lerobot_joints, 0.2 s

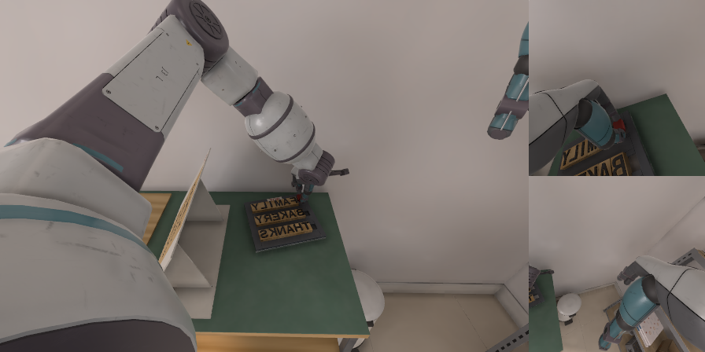R joints 118 20 -64 111 70 -113 81, 596 76 1374, 0 0 -100, 100 0 0, 119, tips 21 -14 152, 30 130 154, 6 130 155. L joints -49 135 25 97 59 -59 131, 720 495 877, 2 4 -100, -45 -89 -4, 9, tips 22 -38 153, 24 -78 155, 9 -56 78. Torso joints 508. Base. Camera 153 65 1493, 53 60 -60, 75 -66 0
{"right_j1.pos": 118.3, "right_j2.pos": 20.1, "right_j3.pos": -63.7, "right_j4.pos": 111.2, "right_j5.pos": 69.8, "right_j6.pos": -113.1, "right_j7.pos": 80.8, "right_grip.pos": 100, "right_thumb_x.pos": 21.3, "right_thumb_y.pos": -13.6, "right_thumb_z.pos": 151.9, "right_index_x.pos": 29.9, "right_index_y.pos": 129.6, "right_index_z.pos": 153.6, "right_middle_x.pos": 5.7, "right_middle_y.pos": 130.3, "right_middle_z.pos": 154.5, "left_j1.pos": -48.5, "left_j2.pos": 135.4, "left_j3.pos": 24.6, "left_j4.pos": 97.2, "left_j5.pos": 58.6, "left_j6.pos": -58.8, "left_j7.pos": 131.3, "left_grip.pos": 7, "left_thumb_x.pos": 22.0, "left_thumb_y.pos": -37.7, "left_thumb_z.pos": 153.0, "left_index_x.pos": 23.7, "left_index_y.pos": -77.6, "left_index_z.pos": 155.1, "left_middle_x.pos": 8.9, "left_middle_y.pos": -55.9, "left_middle_z.pos": 78.4, "t1.pos": 508.4, "forward.pos": 0.0, "left.pos": 0.0, "turn_left.pos": 0.0}

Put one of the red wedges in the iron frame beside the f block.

{"right_j1.pos": 118.4, "right_j2.pos": 20.0, "right_j3.pos": -63.6, "right_j4.pos": 111.2, "right_j5.pos": 69.8, "right_j6.pos": -113.2, "right_j7.pos": 80.9, "right_grip.pos": 100, "right_thumb_x.pos": 21.2, "right_thumb_y.pos": -13.5, "right_thumb_z.pos": 151.9, "right_index_x.pos": 30.0, "right_index_y.pos": 129.5, "right_index_z.pos": 153.6, "right_middle_x.pos": 5.7, "right_middle_y.pos": 130.2, "right_middle_z.pos": 154.5, "left_j1.pos": -49.5, "left_j2.pos": 135.5, "left_j3.pos": 24.6, "left_j4.pos": 96.8, "left_j5.pos": 57.9, "left_j6.pos": -58.9, "left_j7.pos": 132.5, "left_grip.pos": 7, "left_thumb_x.pos": 22.0, "left_thumb_y.pos": -36.7, "left_thumb_z.pos": 153.0, "left_index_x.pos": 23.7, "left_index_y.pos": -77.6, "left_index_z.pos": 154.1, "left_middle_x.pos": 8.9, "left_middle_y.pos": -55.9, "left_middle_z.pos": 78.3, "t1.pos": 508.3, "forward.pos": 0.1, "left.pos": 0.0, "turn_left.pos": 0.0}
